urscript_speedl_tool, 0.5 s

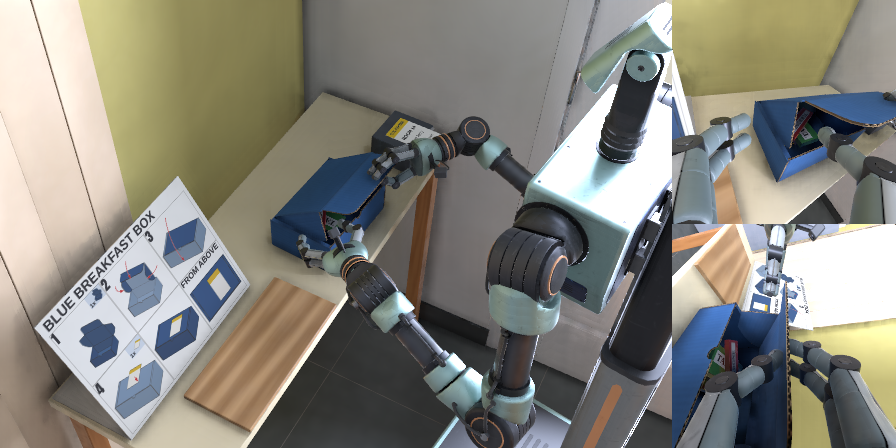R 101 1259 1288, -89 9 -44, -13 -99 5, 0, tips 0 -8 145, 12 9 147, -12 5 146. L -11 1290 1146, -39 33 86, 87 -19 46, 70, tips 0 45 145, 12 -42 147, -12 -43 147. Base. Camera 2248, 1 74 67, 100 -1 0

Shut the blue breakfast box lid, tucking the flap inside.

speedl(in_tool([0.000, 0.000, 0.001, 0.00, 0.00, 0.00]), a=5) # right
rq_move(255) # right
set_thumb([0.000, 0.000, 0.000]) # right
set_index([0.000, 0.000, 0.000]) # right
set_middle([0.000, 0.000, 0.000]) # right
speedl(in_tool([0.108, -0.063, 0.097, -0.38, -0.55, -0.18]), a=5) # left
rq_move(104) # left
set_thumb([0.000, 0.000, 0.000]) # left
set_index([0.000, 0.000, 0.000]) # left
set_middle([0.000, 0.000, 0.000]) # left
set_base([0.000, 0.000, 0.000])
